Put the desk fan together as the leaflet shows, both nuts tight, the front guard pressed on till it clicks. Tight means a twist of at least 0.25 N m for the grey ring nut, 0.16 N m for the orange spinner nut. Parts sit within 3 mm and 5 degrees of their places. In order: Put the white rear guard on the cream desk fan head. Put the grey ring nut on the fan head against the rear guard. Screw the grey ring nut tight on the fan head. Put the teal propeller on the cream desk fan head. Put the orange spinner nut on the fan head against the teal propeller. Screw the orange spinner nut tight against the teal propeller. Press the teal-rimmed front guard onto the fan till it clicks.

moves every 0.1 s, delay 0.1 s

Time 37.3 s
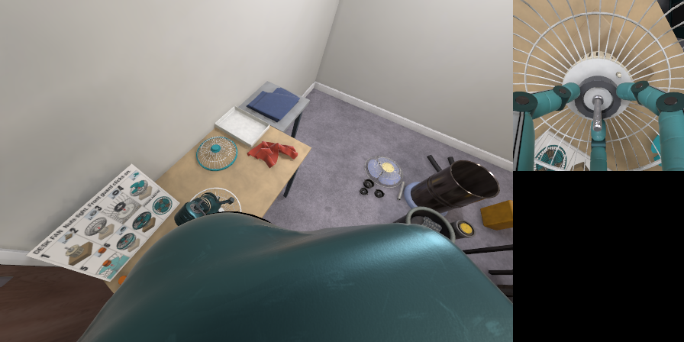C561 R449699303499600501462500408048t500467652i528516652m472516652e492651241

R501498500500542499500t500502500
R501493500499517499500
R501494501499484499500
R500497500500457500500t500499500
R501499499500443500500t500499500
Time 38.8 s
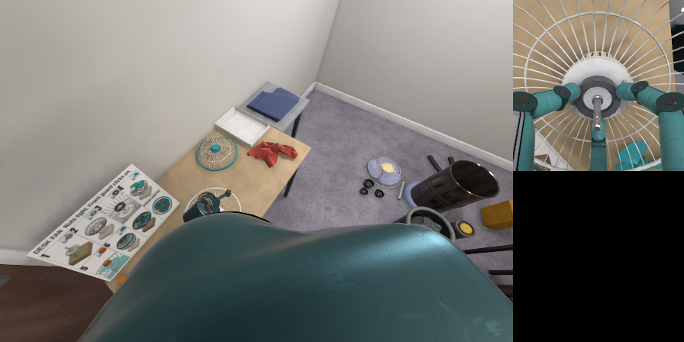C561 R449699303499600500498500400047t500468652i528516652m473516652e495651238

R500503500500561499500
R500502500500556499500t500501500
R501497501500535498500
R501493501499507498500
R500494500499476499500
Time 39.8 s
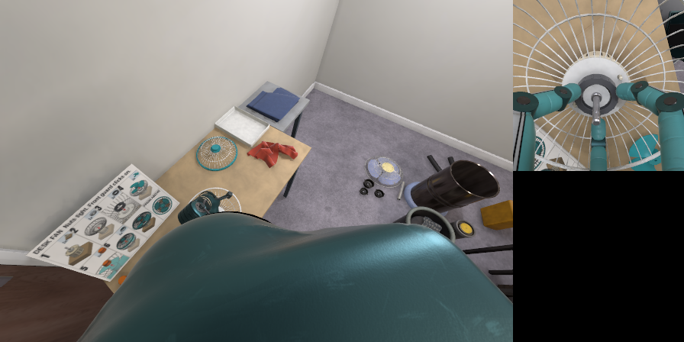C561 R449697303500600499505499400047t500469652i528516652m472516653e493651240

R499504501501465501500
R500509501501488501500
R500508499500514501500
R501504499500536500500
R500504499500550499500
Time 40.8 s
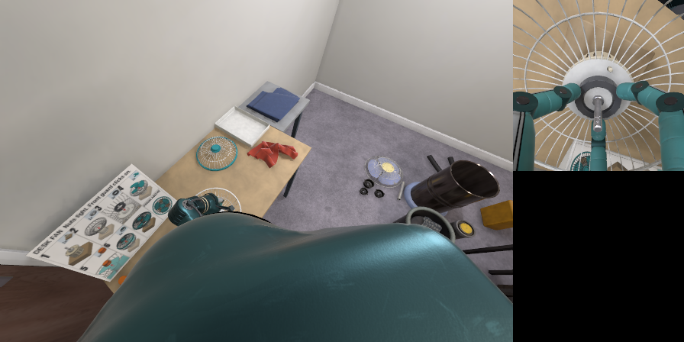C561 R449699303499600501433500426047t500468652i528516652m472516652e488651245

R501493500500509499500
R500494500500502499500
Rm500500501
R500500500
hold
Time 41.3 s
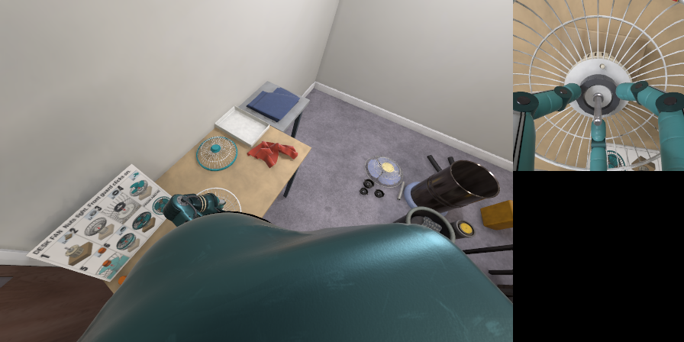C561 R449697303500600501423501436047t500469652i527516652m472516652e484650248

R500500501500489500500
R500500500500465500500
R501501499499447500500
R501500499500441501500
R501499500500441501500
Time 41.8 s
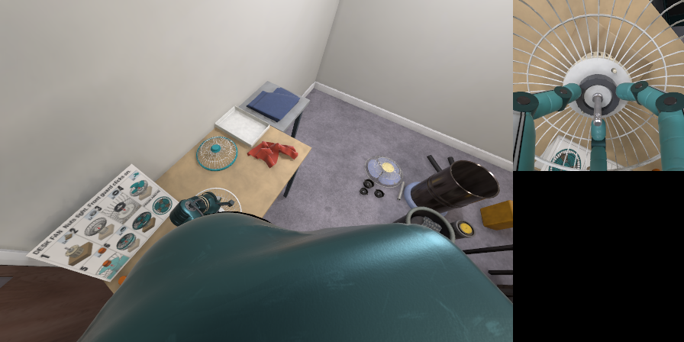C561 R449698303501600500458500409047t500469652i527516652m472516653e490651243

R500499500501444501500
R499501501501451502500
R499506501501472502500
R500509501501495501500
R500507500500521500500
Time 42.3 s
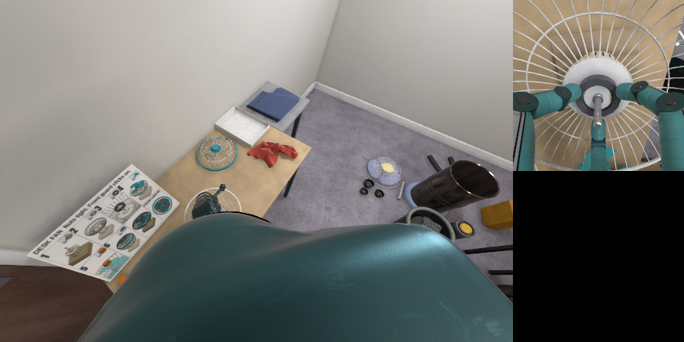C561 R449699303499600500544501410047t500469652i527516652m472516653e497650235

R501504499499541500500t500499500
R500504499499552499500
R500504500500558499500
R500503500500561499500
R500503500500561499500t500500501
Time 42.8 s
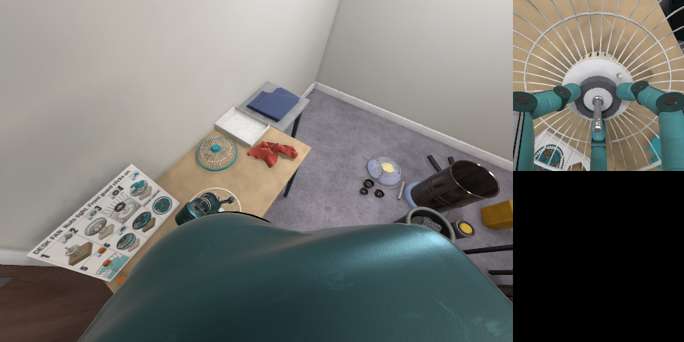C561 R449699303499600500475500403047t500468652i528516652m472516652e492651241

R500499500500544499500
R501494500m501499500
R501493501499488499500
R500496501499460500500
R501499499500445500500
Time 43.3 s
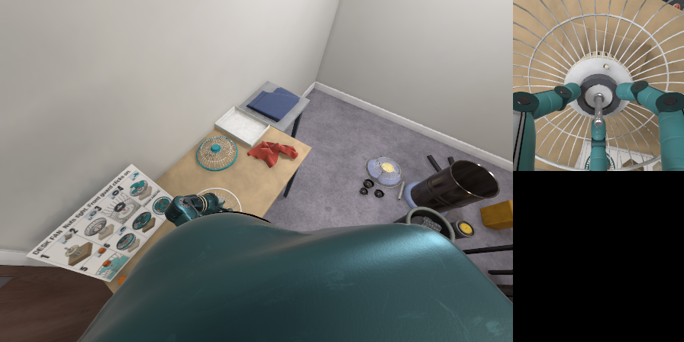C561 R449697303500600500437500423047t500468653i527516652m473516653e486651247

R501500499500441500500
R500500500500442501500
R500500500501445501500
R500502501501457501500
R500507501501478501500
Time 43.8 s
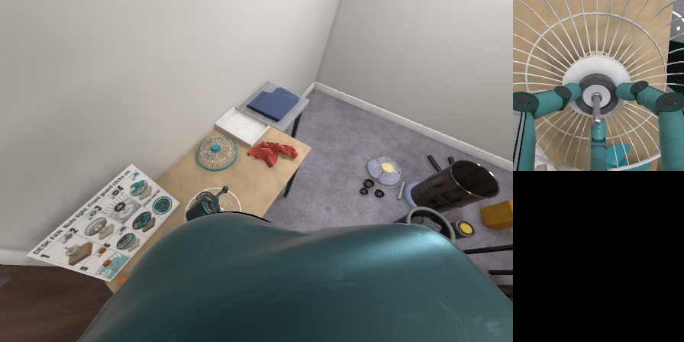C561 R449698303501600500526499404046t500468653i527516652m473516653e496651237

R500508500500503501500
R500505499500528500500m499500500
R500505499500545500500
R500504500500555499500t500501499
R500504500500560499500
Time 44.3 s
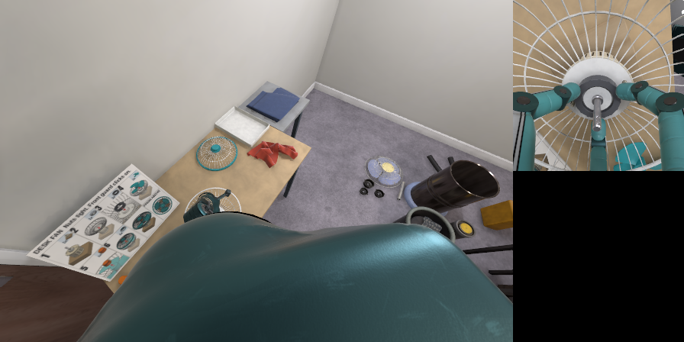C561 R449699303499600500510500401046t500468653i527516652m474515652e495651238

R500504501500561499500
R501502501500558499500m498501501
R501498500500537498500t500501500
R501493500499511498500t500502500i497498499m502499500
R500494501499478499500t500505499i492496498m507496498
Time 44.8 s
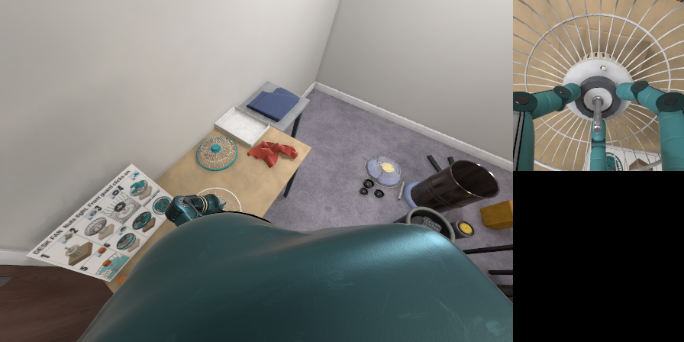C561 R449699303500600501424501435047t500468652i528516652m472516652e485651247

R500497500500453500500t500499500i501500500m501500500
R501499499500442500500
R501499499500441501500t500497501
R501500500501444501500
R500500501501447501500
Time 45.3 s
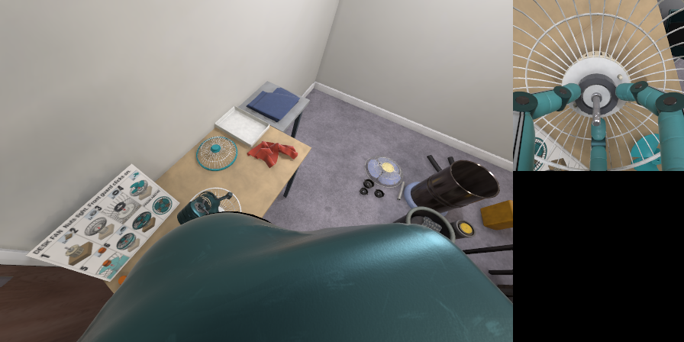C561 R449698303500600499492499400046t500468652i527516652m473515652e493651240

R499503502501462501500
R500508501
R501509499500511501500
R501505499500535500500
R500504499500549499500
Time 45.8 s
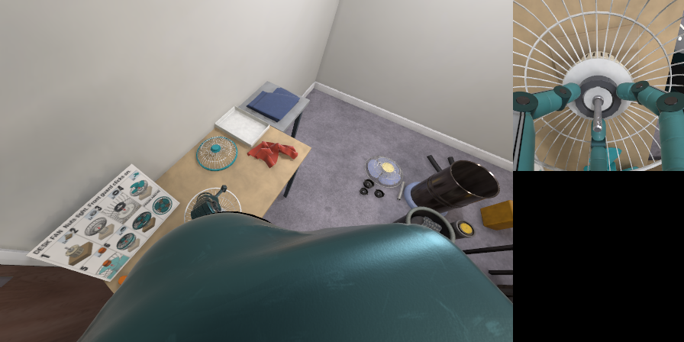C561 R449699303499600500531500405047t500468653i528516652m473515652e496650235

R500504500500556499500m499501501
R501504500500560499500t500501500i499500500
R501503500500562499500m498501502
R501501500500553498500
R501496500499530498500t500502500
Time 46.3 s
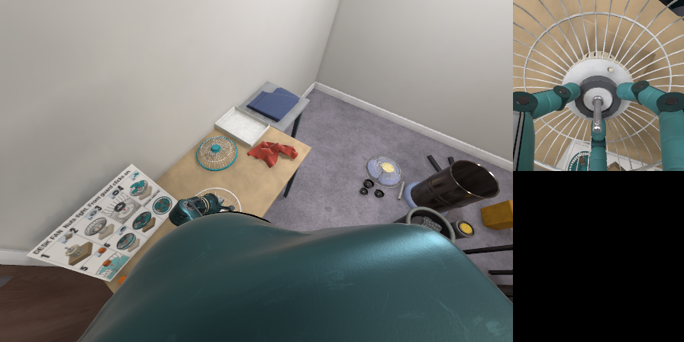C561 R449699303499600501435500424047t500468653i528516652m473516652e488651245

R501493500m498501501
Rt500501500
Rt500499500m500500499
Rm501499499
hold
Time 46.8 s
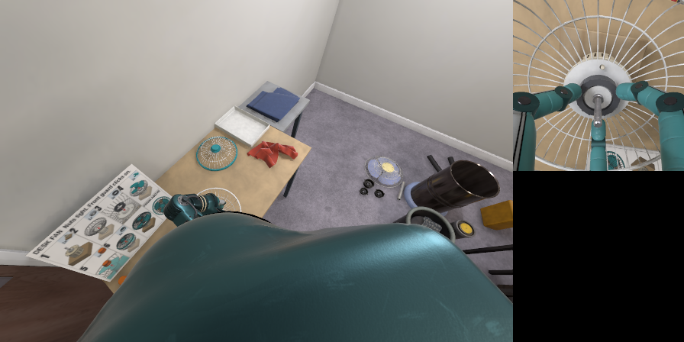C561 R449698303500600500423500436047t500469653i527516652m472516653e484650248

R499500501500491500500
R500500501500468500500
R501500500500449500500
R501500499500441501500
R501500499500441501500
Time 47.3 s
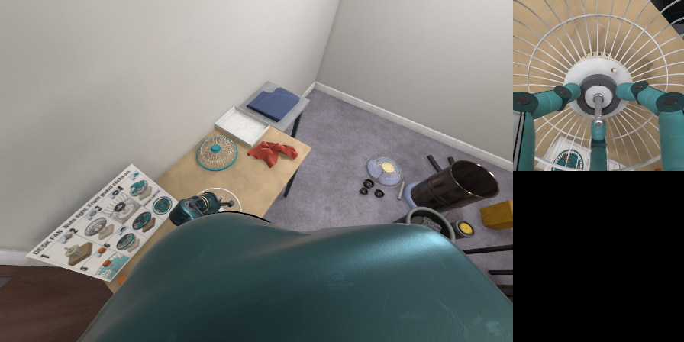C561 R449698303501600500466500406047t500468653i527516652m472516652e490651244

R500500500501444501500
R499500501501450502500
R499504501501469502500
R500509501501492501500
R501508500500519500500
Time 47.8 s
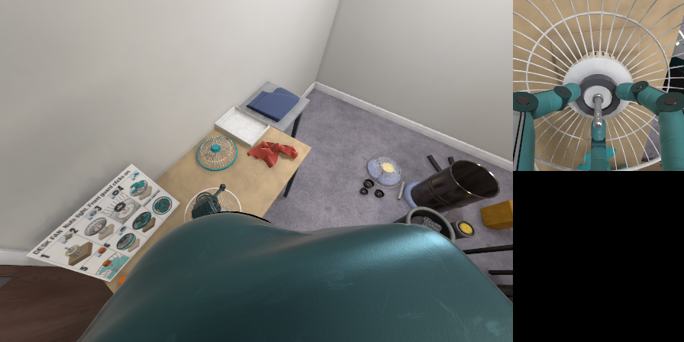C561 R449699303499600500544500410047t500468653i527516652m472516652e497650235

R501504499500539500500
R500504499500552499500
R500503500499558499500
R500503500499561499500t500501500
R500503500500561499500i500500501
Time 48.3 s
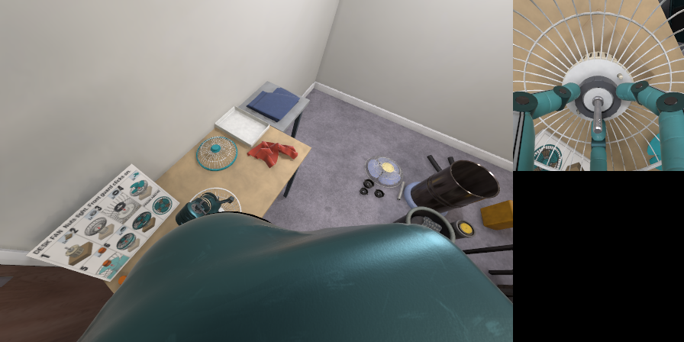C561 R449700303499600500466500406047t500468652i528516652m472516652e493651241

R501499500500546499500
R501494500500522499500
R500493500500491499500
R500496500500462500500
R501499499499445500500
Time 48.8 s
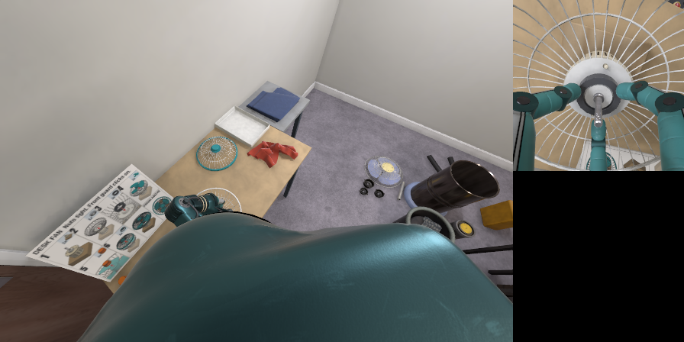C561 R449698303500600501435501424047t500468652i528516653m472516652e486651247

R501500499500440500500i500500499
R501500500501442501500
R500500501501445501500
R499501502501455501500
R500506501501476501500
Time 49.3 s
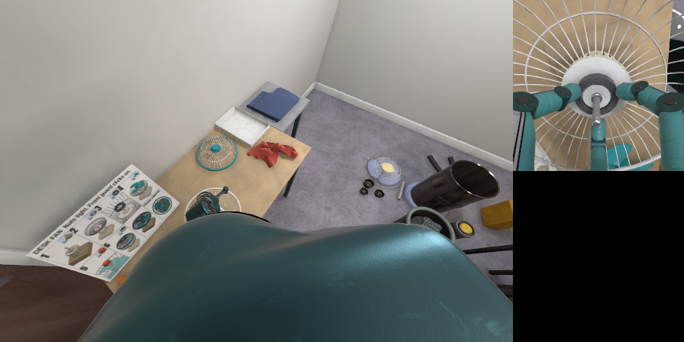C561 R449698303500600500533500406047t500468652i527516652m472516652e496651237

R501509500500501501500
R501506499500526500500
R500504499500543499500
R500504500500554499500
R500503500499559500500i500500501
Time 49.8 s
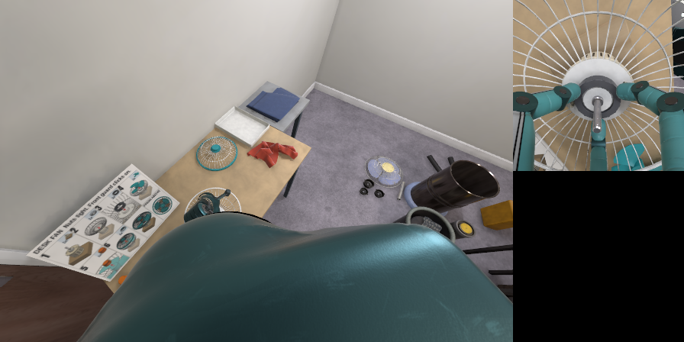C561 R449700303499600501512501401047t500468652i528516652m473516652e495651238

R500503500500561499500
R501503500500559498500
R501498500500540499500
R501493500499514499500m500500501
R501494501499482499500m500500501
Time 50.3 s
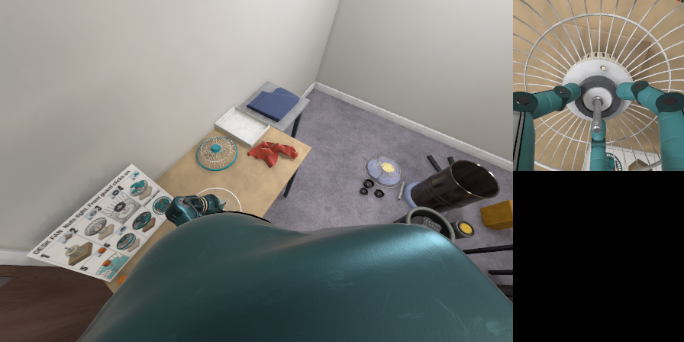C561 R449699303500600501424501435047t500468652i528516653m472516652e486651247

R500497501500455500500
R501499499500442500500
R501499499500441500500m500500499
R500500500500444501500
R500500501500447501500
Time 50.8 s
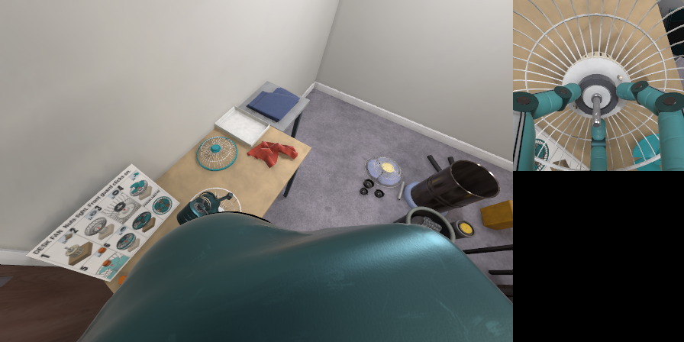C561 R449698303501600499500499400047t500468652i528516653m472516653e493651240

R500502501501460501500
R500507501501481502500
R500509500501507501500
R500506499500531500500
R500504499499546500500
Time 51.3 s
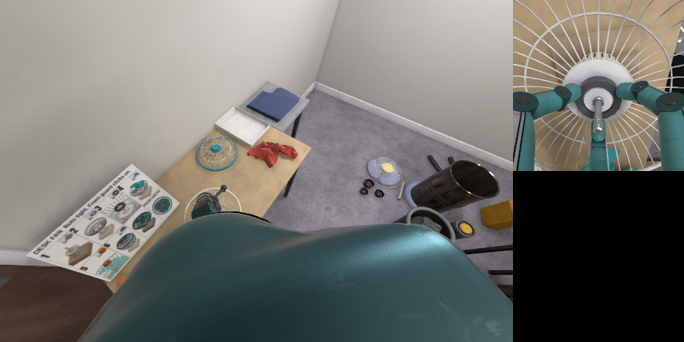C561 R449700303499600501534501406047t500468652i528516653m472516652e496650235

R500504500499555499500i499500499m500500501
R500503500500560499500
R500503500500562499500
R500502500500556499500
R501497500500534498500
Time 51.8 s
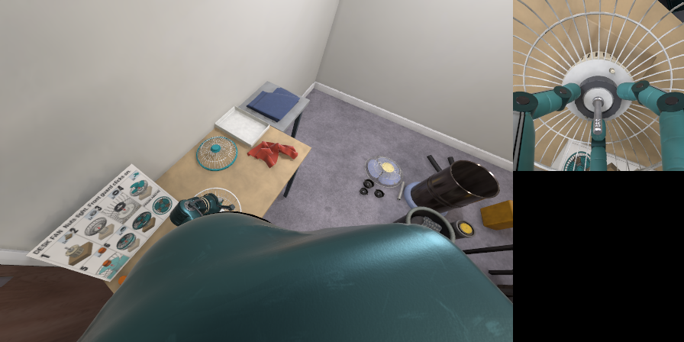C561 R449700303499600501437500422048t500468652i528516652m472516652e489651244

R501493500499513498500
R500494500
hold
R500499500
hold
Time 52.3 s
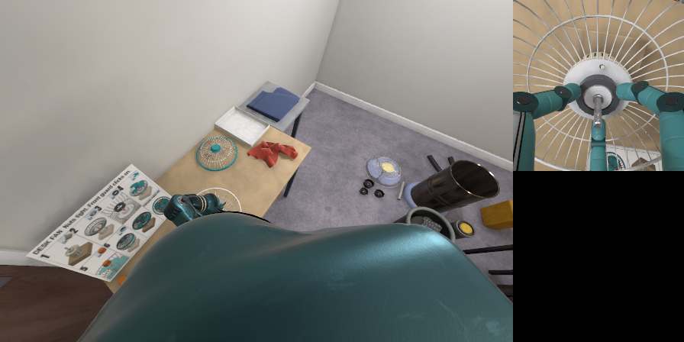C561 R449698303501600500423501436047t500468652i528516652m472516653e484650248

Ri500500501
hold
R500500500500485500500
R500500500500460501500
R501500499500445501500
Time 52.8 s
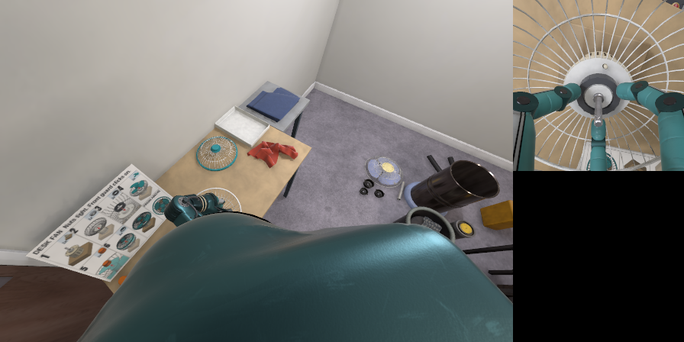C561 R449698303501600500435500424047t500468652i528516653m472516653e485651247

R502500499500440501500
R501500500501442501500
R500500501501447501500
R499501501501455501500
R499506501501475501500
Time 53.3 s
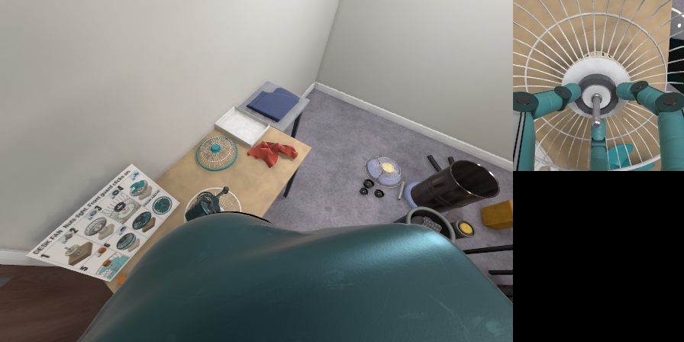C561 R449698303500600500523500403047t500468652i528516653m472516653e496651237

R500509500500498501500
R501507499500523500500
R501504499500542500500
R500504499500553500500
R500504500499559499500
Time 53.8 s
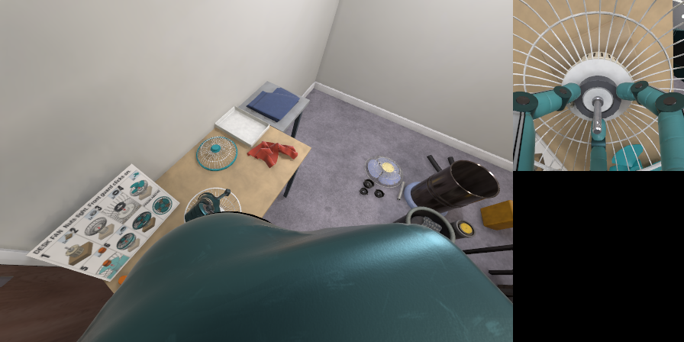C561 R449700303499600501504501400047t500468652i528516653m472516653e496651237

R500503500499561499500i500500499
R500503500500560499500
R501499500500542498500
R501493500499517498500i499499500
R500493500499484499500
